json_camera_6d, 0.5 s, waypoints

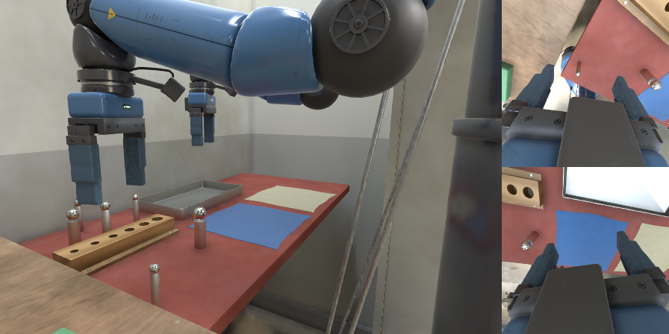R -131 -75 796, -1 99 17, 15 -17 97, 94. L -190 25 405, -1 99 17, 15 -17 97, 94. Base. Camera 1082, 1 -99 -17
{"right": {"position": [-0.131, -0.075, 0.796], "rotation": [-0.988, -0.032, 0.148, 0.151, -0.166, 0.974], "gripper": 0.094}, "left": {"position": [-0.190, 0.025, 0.405], "rotation": [-0.988, -0.032, 0.148, 0.152, -0.166, 0.974], "gripper": 0.094}, "base": [0.000, 0.000, 0.000]}

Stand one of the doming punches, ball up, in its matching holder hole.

{"right": {"position": [-0.130, -0.075, 0.796], "rotation": [-0.989, -0.033, 0.148, 0.151, -0.167, 0.974], "gripper": 0.094}, "left": {"position": [-0.190, 0.025, 0.404], "rotation": [-0.988, -0.033, 0.148, 0.151, -0.166, 0.974], "gripper": 0.094}, "base": [0.011, -0.004, 0.000]}
